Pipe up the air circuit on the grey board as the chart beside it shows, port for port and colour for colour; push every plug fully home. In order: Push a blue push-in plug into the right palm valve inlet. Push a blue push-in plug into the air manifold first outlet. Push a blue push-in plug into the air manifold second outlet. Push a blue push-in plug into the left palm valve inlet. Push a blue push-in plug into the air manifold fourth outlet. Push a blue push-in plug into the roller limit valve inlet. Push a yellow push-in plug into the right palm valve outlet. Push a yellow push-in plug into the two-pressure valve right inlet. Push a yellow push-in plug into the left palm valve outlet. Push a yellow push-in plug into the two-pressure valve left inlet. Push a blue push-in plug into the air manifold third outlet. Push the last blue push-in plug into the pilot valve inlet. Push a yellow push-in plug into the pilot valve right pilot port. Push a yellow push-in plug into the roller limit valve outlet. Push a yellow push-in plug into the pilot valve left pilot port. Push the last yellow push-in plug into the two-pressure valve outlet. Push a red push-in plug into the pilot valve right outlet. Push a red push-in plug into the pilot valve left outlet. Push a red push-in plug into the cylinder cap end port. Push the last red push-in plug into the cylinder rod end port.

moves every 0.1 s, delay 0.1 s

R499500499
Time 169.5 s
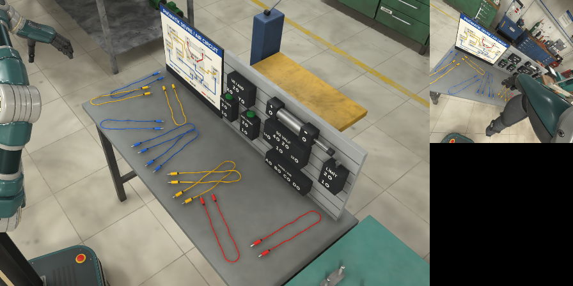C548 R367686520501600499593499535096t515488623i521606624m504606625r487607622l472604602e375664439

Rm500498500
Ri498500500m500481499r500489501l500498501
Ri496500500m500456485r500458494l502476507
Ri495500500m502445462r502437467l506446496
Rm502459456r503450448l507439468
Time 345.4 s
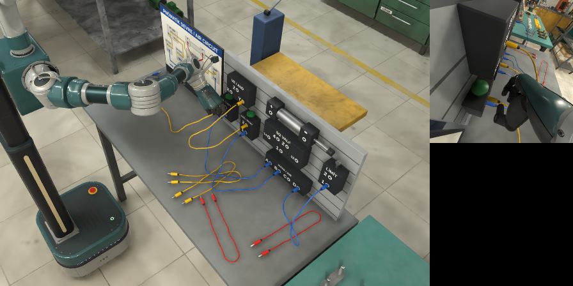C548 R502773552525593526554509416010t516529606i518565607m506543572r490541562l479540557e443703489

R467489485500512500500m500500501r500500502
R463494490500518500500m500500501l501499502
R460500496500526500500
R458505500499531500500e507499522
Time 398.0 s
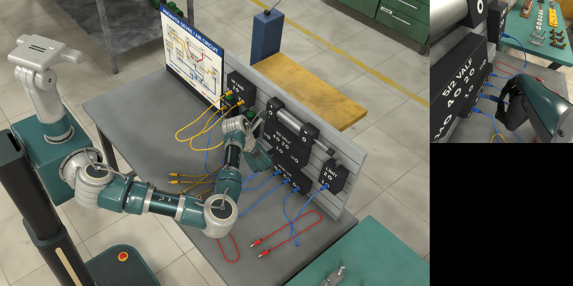C548 R545773485519588544560525424000t516535607i519554608m506545562r490543556l478542551e500732403

R505501505t502511494i502490494
R501500501t502509495i502492495
hold
hold
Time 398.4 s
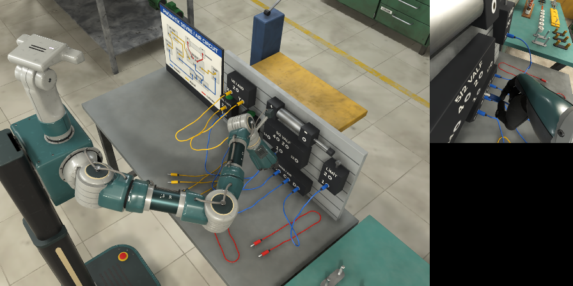C548 R548775487519588544560525424000t517537606i519553607m506545563r490543556l478542551e501733406

hold
R502497503498499502500
R504495506496498505500
R505494507496499505500
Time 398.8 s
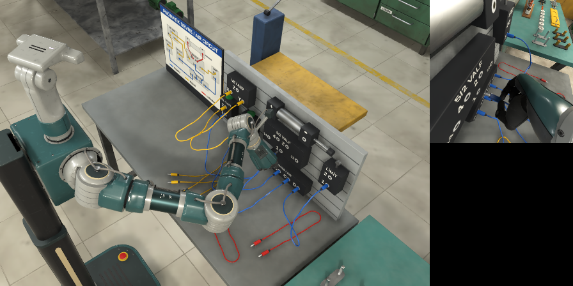C548 R548774487518588543560525424000t517537606i519553607m506545563r490543556l478542551e501733407

R504496505497500503500
R503497503
R502499502
R500499501500499500500
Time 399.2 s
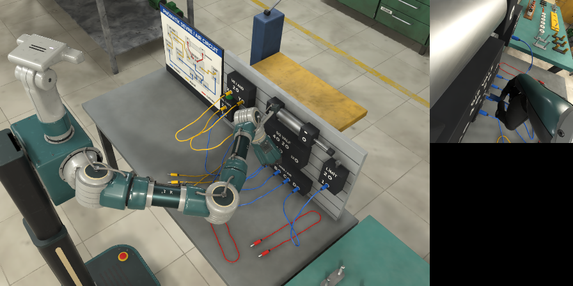C548 R551773489513591539560525424000t517537606i519553607m506545563r490543556l478542551e501731412

Rt502511495i502491495
R500499501500500500500t502513493i502489493
Rt503515492i503487492
Rt503516490i503485490
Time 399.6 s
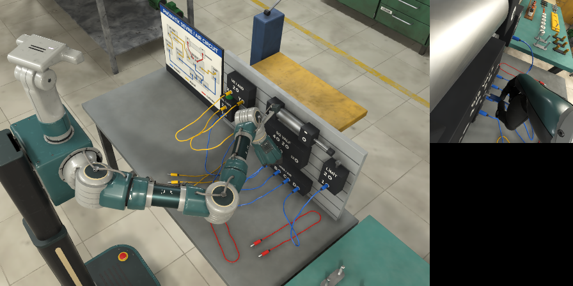C548 R551773489512591539560525424000t516537606i519553608m506545563r490543556l478542551e501731412

Rt503517489i503484489
R497499500t503516490i503485490
R494499497t503514492i502487491e500497494
R491500493t503510495i502490494
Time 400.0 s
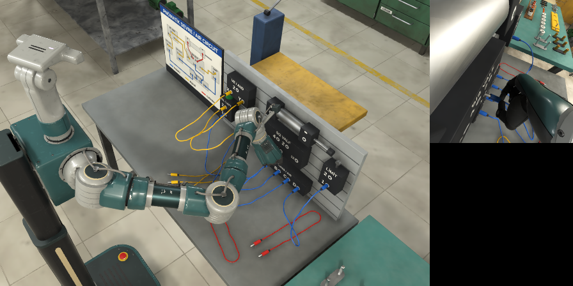C548 R551773489513591540560525424000t516538606i519552608m506545563r490543556l478542551e501731412

R488500490500500499500t502505498i501495497m500500499
R485504484499501499500t502504498i501496498
R483508478498502498500m500500501r500500501l500500501
R482513471497503496500i500495497
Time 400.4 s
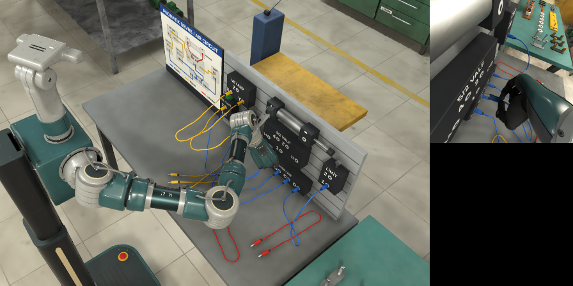C548 R547774485514591539560524424000t516537606i520553608m506545562r490543556l478542551e501731407

R482517467497504494500
R482520463496505493500
R481522461495506493500e492504471
R481523461495506493500e492502473
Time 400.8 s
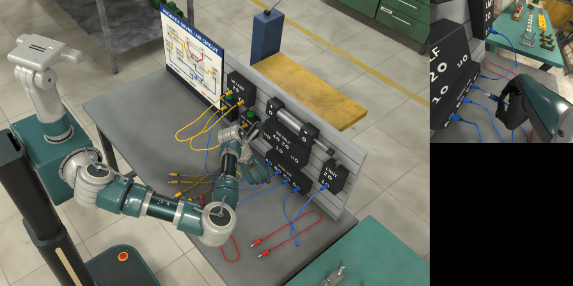C548 R540781471523591534557516419000t517537606i519553608m506545563r490543557l478542552e498734395

R482523462495505493500m500500501r500499501l501499501
R484523465495505494500
R487524470496504495500
R490525479497503496500
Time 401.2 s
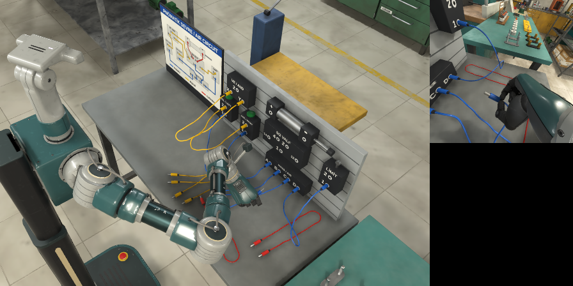C548 R533791455534590526551505414000t517537606i519553608m506545564r490542557l478541552e495736385

R492525486498502498500
R495525493
R498525497
R499522500499500499500
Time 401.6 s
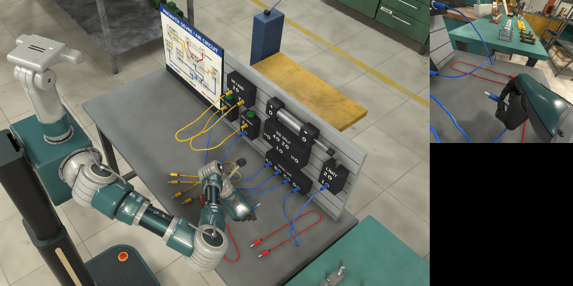C548 R531802448538590522549501413000t517537606i519553608m506545564r490542558l479541552e492739382

R499517500
R498512500500500500500e500502503
R499507500
hold
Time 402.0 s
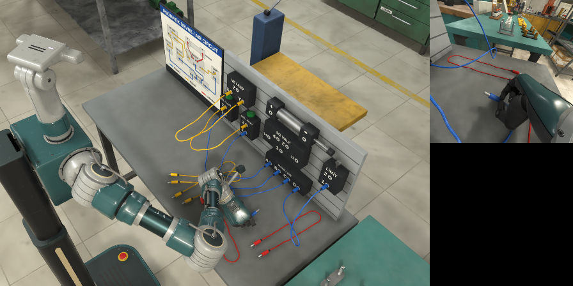C548 R531810448538590521548500413000t517537606i519553608m506545564r490542558l479541552e492743383

R498501500
hold
R499499500
hold
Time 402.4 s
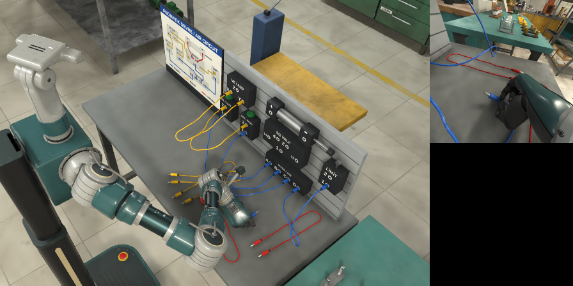C548 R531811448538590521548500413000t517537606i519553608m506545564r490542558l479541552e492743384

hold
hold
R499498500
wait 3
R499500501
R499501500
R499502500
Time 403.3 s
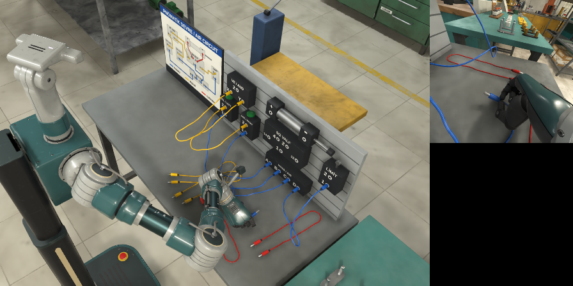C548 R531811448538590521548500412000t517537606i519553608m506545564r490542558l479541552e492742384

R499503500
R499504501
R499505500
R499505500
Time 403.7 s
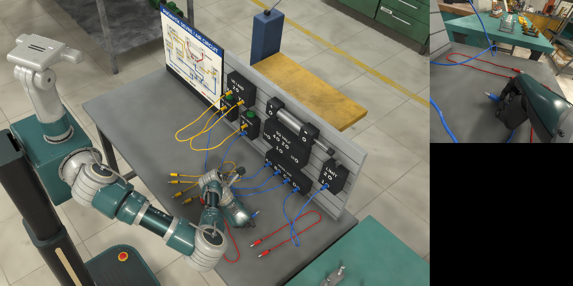C548 R531812448538590521548500412000t517537606i519553608m506545564r490542558l479541552e492743384

R498505500
R498505501
R498505500
R499499500t501506497i501493496m500500499r499501499l500501499
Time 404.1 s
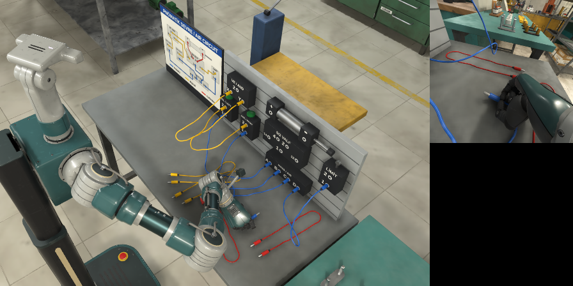C548 R531814448539590521548500412000t517537606i519553608m506545564r490542558l479541552e492744384

R499499500t501507497
Rr500501498
Rl500500499
hold
